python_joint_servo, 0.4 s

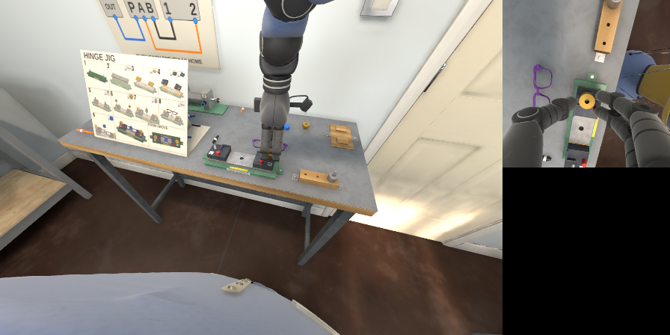R joints 135 9 -106 123 -59 33 13, 498 114 86, 0 -2 -100, -97 -24 1, 31, tips 0 -28 176, 15 26 178, -15 26 178. Torso joints 462. Base. Camera 128 27 426, 61 25 -75, 38 -93 0
arm.servo_j([2.351, 0.160, -1.850, 2.151, -1.029, 0.571, 0.221])
arm.gripper.move(0.031)
arm.move_thumb(0.000, -0.028, 0.176)
arm.move_index(0.015, 0.026, 0.178)
arm.move_middle(-0.015, 0.026, 0.178)
torso.move(0.462)
base.move(0.000, 0.000, 0.000)

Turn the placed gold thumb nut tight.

arm.servo_j([2.409, 0.139, -1.900, 2.159, -0.955, 0.574, -0.554])
arm.gripper.move(0.032)
